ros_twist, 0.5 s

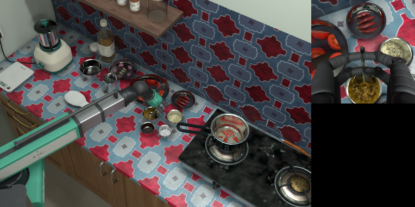R 415 -710 860, 24 -46 -85, -90 -45 -1, 0, tips 18 -9 129, 18 6 129, -18 9 130, -18 -8 131. Camera -875 -470 2481, 62 -10 -78, -16 -99 0

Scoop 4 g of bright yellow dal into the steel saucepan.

twist: {linear: {x: 0.000, y: 0.000, z: 0.009}, angular: {x: 0.00, y: 0.00, z: 0.00}}
gripper: {position: 0.000}
thumb: {thumb_x: 0.000, thumb_y: 0.000, thumb_z: 0.000}
index: {index_x: 0.000, index_y: 0.000, index_z: 0.000}
middle: {middle_x: 0.000, middle_y: 0.000, middle_z: 0.000}
ring: {ring_x: 0.000, ring_y: 0.000, ring_z: 0.000}
